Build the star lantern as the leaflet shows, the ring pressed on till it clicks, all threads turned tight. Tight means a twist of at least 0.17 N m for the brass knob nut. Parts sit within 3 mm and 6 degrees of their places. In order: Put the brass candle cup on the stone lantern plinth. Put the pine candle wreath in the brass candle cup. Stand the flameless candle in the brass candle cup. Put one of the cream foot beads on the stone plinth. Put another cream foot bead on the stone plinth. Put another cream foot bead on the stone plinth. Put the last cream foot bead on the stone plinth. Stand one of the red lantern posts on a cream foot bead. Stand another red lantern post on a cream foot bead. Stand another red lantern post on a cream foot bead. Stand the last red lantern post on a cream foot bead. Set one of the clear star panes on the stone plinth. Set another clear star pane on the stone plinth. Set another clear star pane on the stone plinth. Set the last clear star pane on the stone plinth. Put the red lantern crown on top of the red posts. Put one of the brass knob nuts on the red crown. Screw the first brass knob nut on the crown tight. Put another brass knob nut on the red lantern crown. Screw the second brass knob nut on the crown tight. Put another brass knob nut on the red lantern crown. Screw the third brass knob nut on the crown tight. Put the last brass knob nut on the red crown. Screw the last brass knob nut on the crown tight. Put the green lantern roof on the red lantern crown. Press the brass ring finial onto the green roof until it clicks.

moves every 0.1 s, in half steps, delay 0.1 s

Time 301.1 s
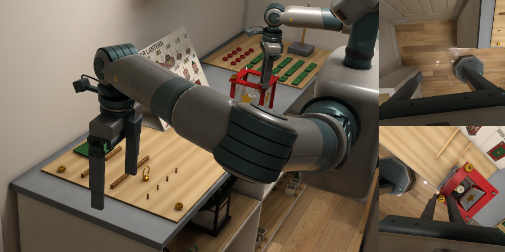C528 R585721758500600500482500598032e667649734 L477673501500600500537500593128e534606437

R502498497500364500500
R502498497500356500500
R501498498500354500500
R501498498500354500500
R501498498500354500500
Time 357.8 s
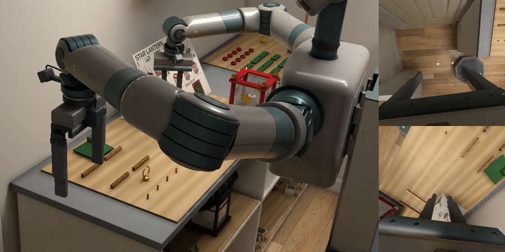C528 R495730722499600509402501481037e576655744 L458673509500600500537500593128e514606445

R375534397503414502500
R375534397505416504500
R375534397504416505500
R376534396504414505500
R376534396501414506500
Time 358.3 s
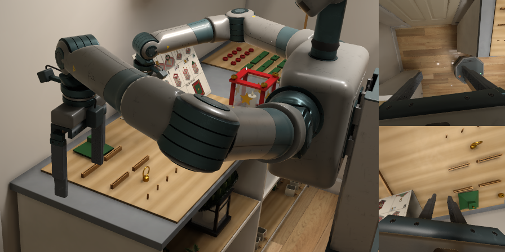C528 R469738701492599509431501428037e551659732 L458673509500600500537500593128e515606445

R376534396501414506500
R377536397501414506500
R376536396501414506500
R376536396501414506500
R377534397499416507500
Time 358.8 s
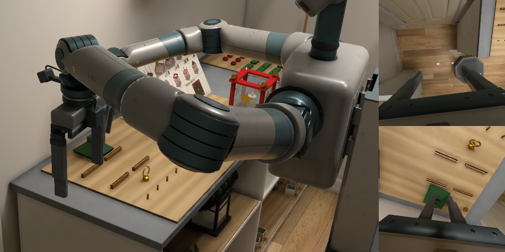C528 R443746679487599502486500401037e529664712 L458673509500600500537500593128e515606444

R382532401499418507500
R392530408499424507500
R414524425498438506500
R441518446499456504500
R467508471499476504500
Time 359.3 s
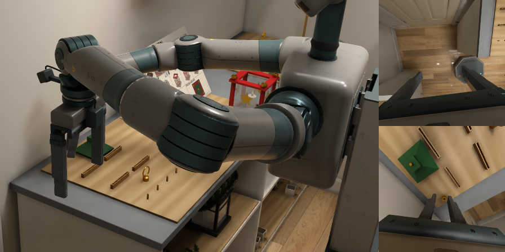C528 R422752661485599494536499407037e513670687 L458673509500600500537500593128e515606445

hold
hold
hold
R503498502500500500500
hold
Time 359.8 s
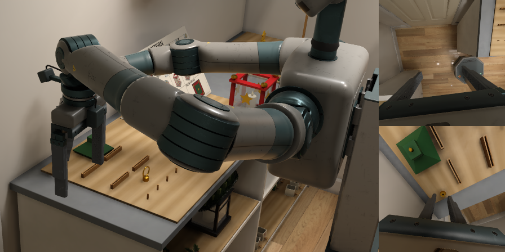C528 R419753660484598493540500408037e512670684 L459673509500600500537500593128e515606445

R503498500
hold
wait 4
R505498504
hold
R506498505
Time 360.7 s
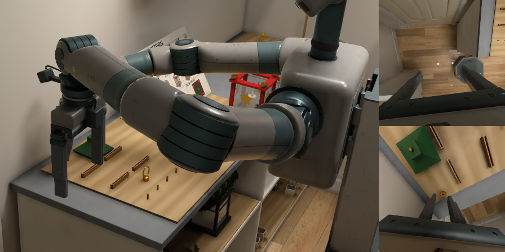C528 R419753659484598493540500408037e512670684 L458673509500600500537500593128e515606445

R505498504
hold
hold
hold
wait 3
R501514493
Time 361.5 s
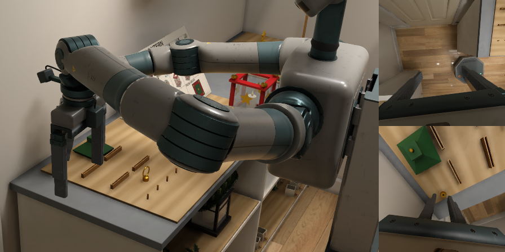C528 R419753660484598493540500408037e512670684 L458673509500600500537500593128e515606445

R495532486
R497548485
R499552489
R502542497
R503532500
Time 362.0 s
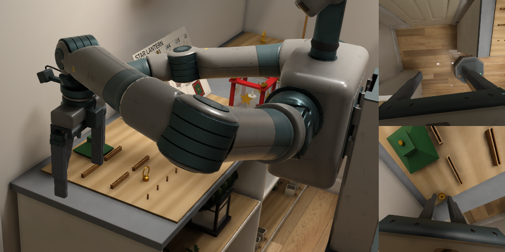C528 R418761658485599493540500408037e511675678 L458673509500600500537500593128e515606445

hold
hold
hold
R504498501
R504498501500500500483
hold
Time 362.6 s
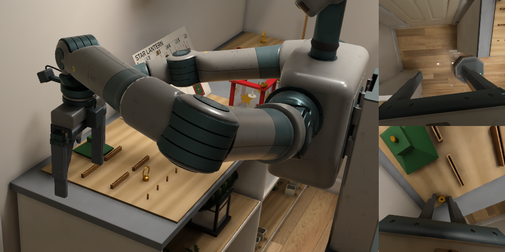C528 R418764658484599493540500408025e511676677 L458673509500600500537500593128e515606445

hold
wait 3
R519474512
R536452525
R566436549
R594434565
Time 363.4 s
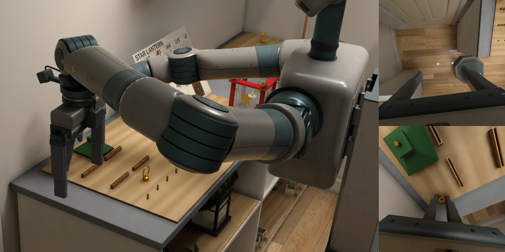C528 R421760660484598494540501408024e514673687 L458673509500600500537500593128e515606445

R614438581
R625438590e595458645
R631442592e605458635
R633442593e611458624
R633442593
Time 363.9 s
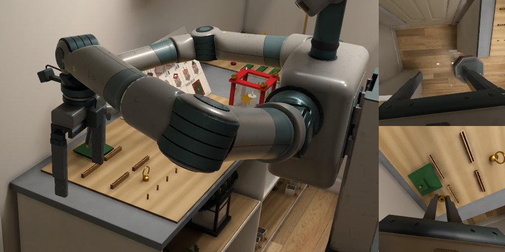C528 R444747677483598493540501408024e535665718 L459673509500600500537500593128e515606444

R632442595
R632442595500498497500
R632444595
R630444596500494500500
R629444598498490499500
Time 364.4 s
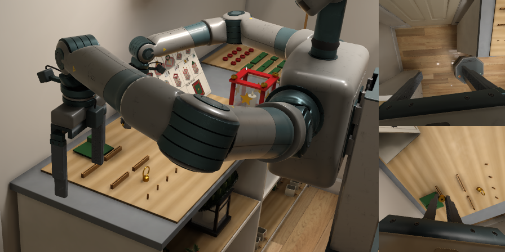C528 R470736696484598493541501409024e561657738 L459673509500600500537500593128e515606444

R628446602498484499500e637468556
R627448604500478497500e638466547
R623450606501472498500
R623452606501468498500
R622454607500464500500
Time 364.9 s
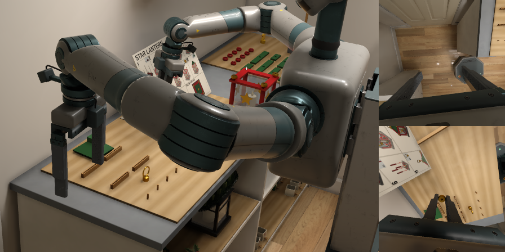C528 R496725717485598491553501415024e591651747 L459673509500600500537500593128e514606444

R620456609498458499500
R620458613498452499500
R617458614501448498500
R616460615501442498500
R614462617501438498500
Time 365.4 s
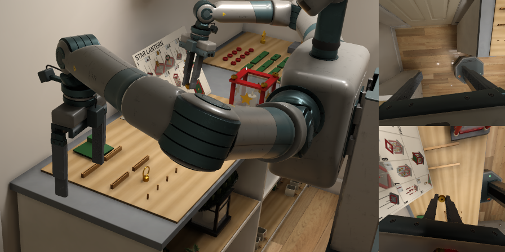C528 R520717740488598486577500436024e615649749 L459673509500600500537500593128e514606445

R612462620501432498500
R611464622501428498500
R611466622501426498500
R612466623501424498500e525490497
R611466624503424500500e514490495
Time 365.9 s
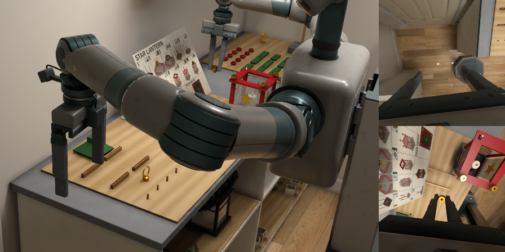C528 R543709765496598482598500480024e626648748 L459673509500600500537500593128e514606445

R611466624503424500500e504490498
R611468624503424500500e496492499
R609470623501424498500e484492501
R595480607501434498500e480492502
R575496583502448497500
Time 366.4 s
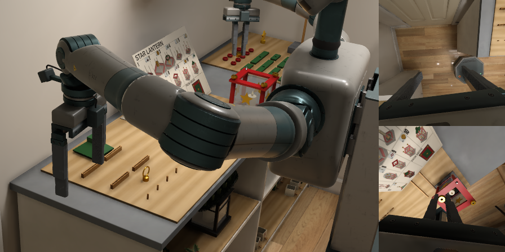C528 R566703791505598483594501533024e626646748 L459673509500600500537500593128e514606445

R548510552504466498500
R525516527
R508518509
R502516501
hold
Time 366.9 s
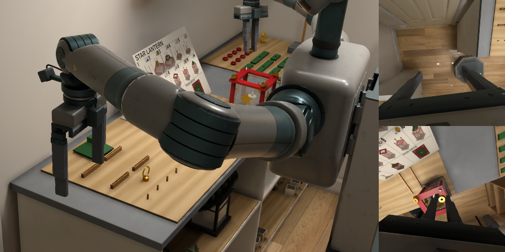C528 R574705800509598485586500551024e625646748 L459673509500600500537500593128e514606445

R500506497
hold
hold
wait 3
R501496496
R499496494
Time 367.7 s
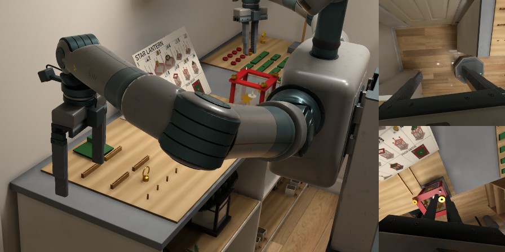C528 R573707800509598485586500551024e625646748 L459673509500600500537500593128e514606445

hold
hold
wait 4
R498490493
R494486488
R494492488
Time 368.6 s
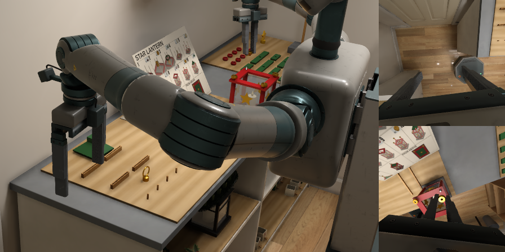C528 R573706799509599485586500551024e625646748 L459673509500600500537500593128e514606445

R496502492
R499506494
hold
hold
hold
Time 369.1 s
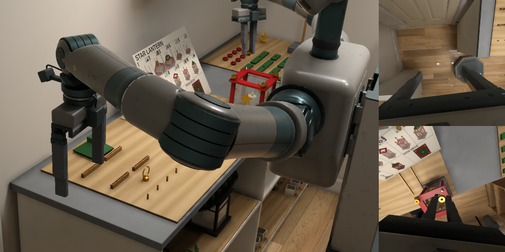C528 R572707798509598485586500551024e626646748 L459673509500600500537500593128e514606445

hold
R501512498
R501526498
R501538498
R500542500
R501538498
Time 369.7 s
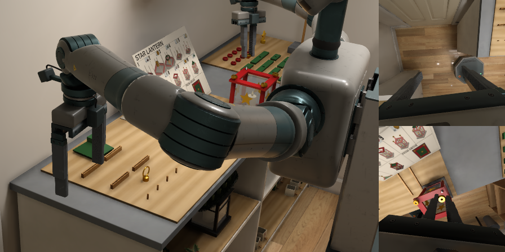C528 R572711798509598485586500551024e626647748 L459673509500600500537500593128e514606445

R501530498
R501520498
R500512497
hold
R500502497
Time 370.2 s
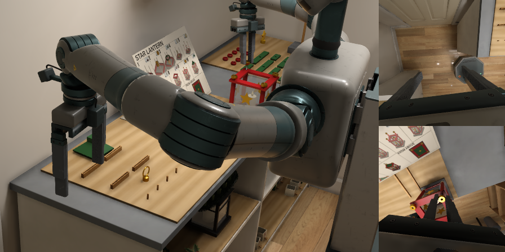C528 R572717798509598485586500551024e626648748 L459673509500600500537500593128e514606445

R501502498
R501506498
R501508498
R501510498
R501512498
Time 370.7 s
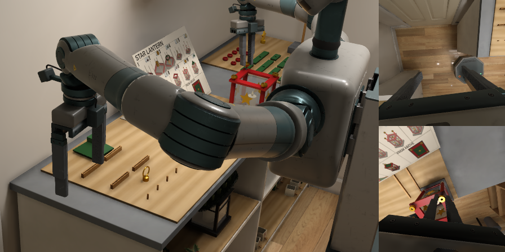C528 R572719798509598485586500551024e625649748 L459673509500600500537500593128e514606445

R501516498
hold
hold
hold
R501502498500500500510
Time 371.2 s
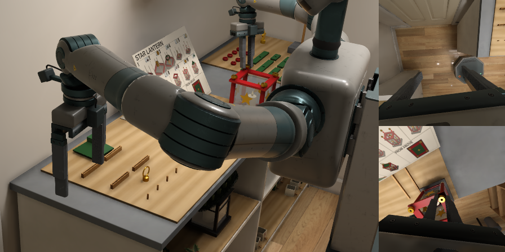C528 R572721798509598485586500551024e625649748 L459673509500600500537500593128e514606445

R501502498500500500508
R501500498
hold
R501496498503500502500
R501496498512500507500
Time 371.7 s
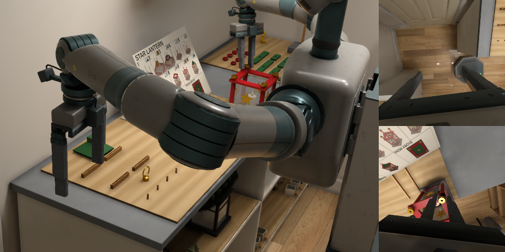C528 R572721798509598485586500551032e625649748 L459673509500600500537500593128e514606445

R501498498520500513500
R504498498523500516500
R504496498522500514500
R502496497
R500496497506500505486
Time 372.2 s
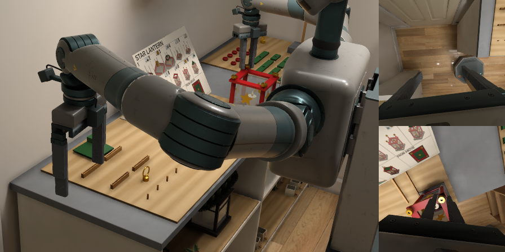C528 R572721799501600498586500551032e637648745 L459673509500600500537500593128e514606445

hold
hold
hold
R501498498502508501493
R501498498502548501504
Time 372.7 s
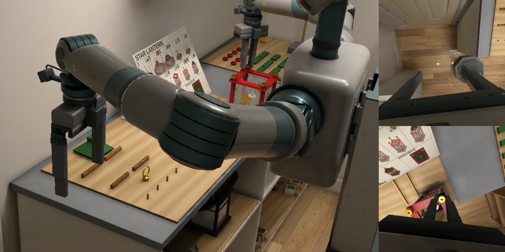C528 R572721798500600500586500551024e638648745 L459673509500600500537500593128e514606445

R501498498500594500500
R501498498500630500500
R501498498500644500500
R501498498500650500500
R501498498500650500500
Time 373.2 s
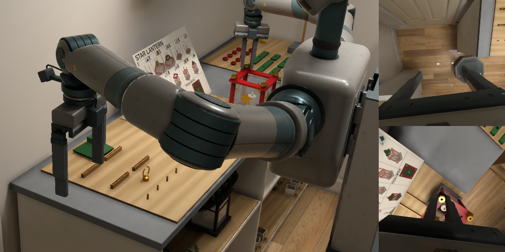C528 R572721798500600500598500481024e638648745 L459673509500600500537500593128e514606445

R501498498500650500500
R500498500500650500500
R500498500500652500500
R500498500500652500500
R500498500500652500500
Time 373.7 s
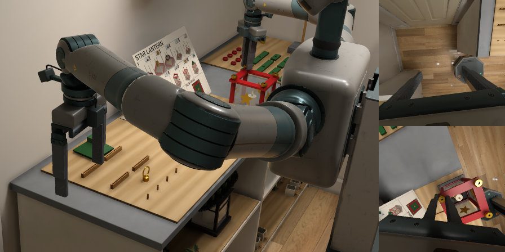C528 R572721798500600500530500404024e638648745 L459673509500600500537500593128e514606445

R500498500500650500500
R500498500500650500500
R500498500500650500500
R500498500500650500500
R500498500502650501500
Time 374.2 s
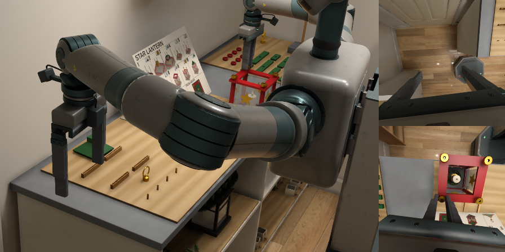C528 R572721798500600500430500428024e638649745 L459673509500600500537500593128e514606445

R500498500502652501500
R500500500502652501500
R500500500500652500500
R500500500500650500500
R500500500500650500500
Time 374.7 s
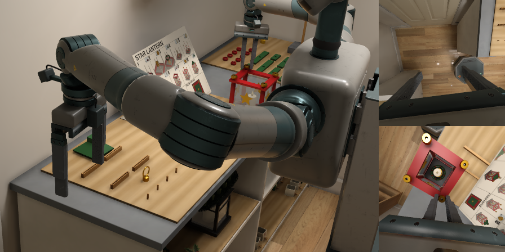C528 R572721798500600500404500528024e638649745 L459673509500600500537500593128e514606445

R500500500500650500500
R500500500500650500500
R500500500500652500500
R500500500500652500500
R500500500500644500500
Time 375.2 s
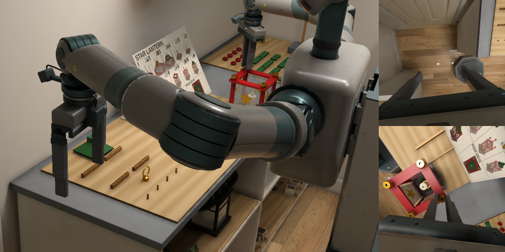C528 R572721798500600500479500598024e638649745 L459673509500600500537500593128e514606445

R501500498500602500500
R501500498500556500500
hold
hold
hold
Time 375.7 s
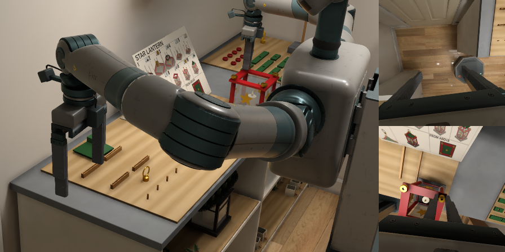C528 R572721798500600500534500594024e638649745 L459673509500600500537500593128e514606445

hold
R501500498500500500510
R500500500500500500508
R501498498
hold
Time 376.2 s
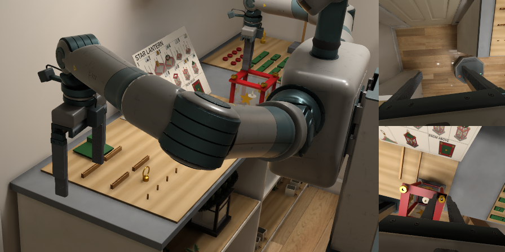C528 R572722799500600500534500594032e638649745 L459673509500600500537500593128e514606445

R502496497500474500500
R502496497500430500500
R502498497500386500500
R502498497500362500500
R502498497500354500500
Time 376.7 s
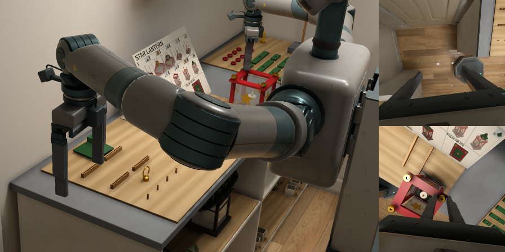C528 R572721798500600500484500599032e638649745 L459673509500600500537500593128e514606445

R501498498500352500500
R501498498500352500500
R501498498500352500500
R501498498500352500500
R501498498500352500500
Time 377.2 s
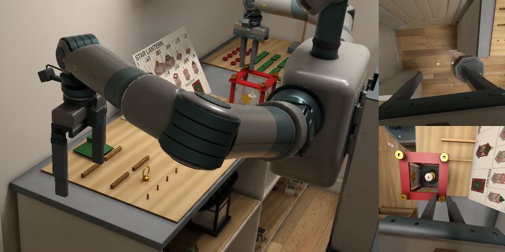C528 R572722798501600500403501525032e638649745 L459673509500600500537500593128e514606445

R501496498500352500500
R501496498500352500500
R502496497499352502500
R502498497499352502500
R501498498499352502500
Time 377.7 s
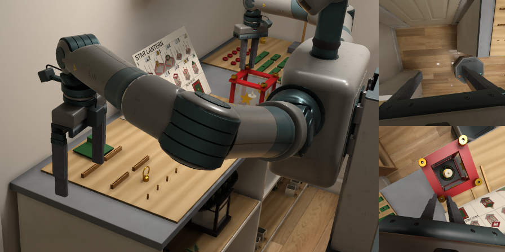C528 R572721798501600500424500435032e638649745 L459673509500600500537500593128e514606445

R501498498502352501500
R501498498502352501500
R501498498500350500500
R501498498500350500500
R501498498500352500500
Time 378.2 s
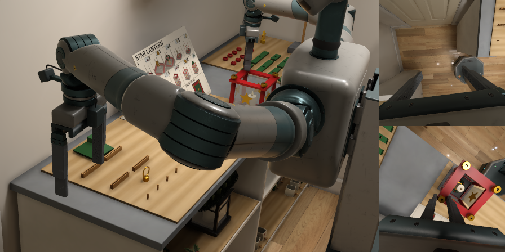C528 R572721798500600500520500402032e638649745 L459673509500600500537500593128e514606445

R501498498500352500500
R502496497500352500500
R502496497500352500500
R501498498500352500500
R501498498500376500500
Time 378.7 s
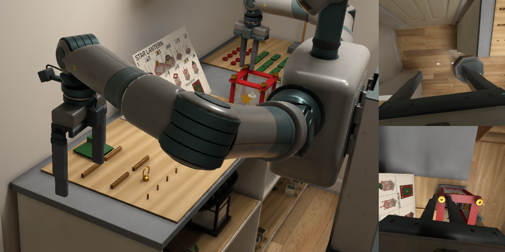C528 R572721798500600500595500469032e638649745 L459673509500600500537500593128e514606445

R501498498500422500500
R501498498500464500486
hold
hold
hold
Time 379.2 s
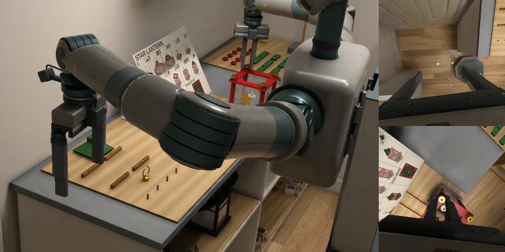C528 R572721798500600500600500503022e638649745 L459673509500600500537500593128e514606445

R502498497500526500500
R502498497500572500495
R502498497500614500500
R502498497500638500500
R502498497500644500500
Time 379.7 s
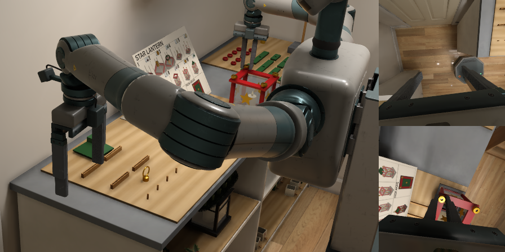C528 R572721798500600500589500453022e638649745 L459673509500600500537500593128e514606445

R501498498500646500500
R501498498500648500500
R501498498500648500500
R501496498500650500500
R501496498500648500500
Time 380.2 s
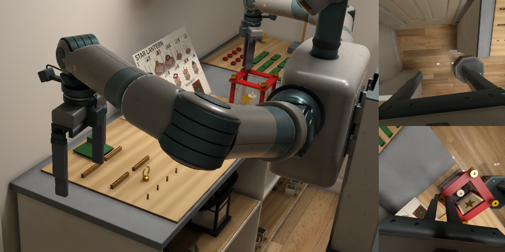C528 R572722798500600500504500400022e638650745 L459673509500600500537500593128e514606445

R501496498500648500500
R501496498500648500500
R501496498500650500500
R501496498500650500500
R501496498500648500500
